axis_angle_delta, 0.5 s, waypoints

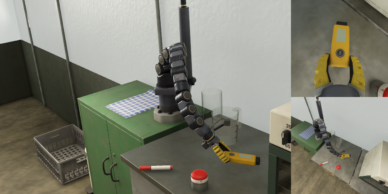R 484 292 61, 10 65 -75, 99 -11 3, 47. Camera 1833 299 856, -91 -21 -37, -19 98 -9

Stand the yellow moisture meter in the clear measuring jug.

position: -6.6 -0.2 12.6; rotation: -0.99 -0.06 0.08 33.0; gripper: 3.7
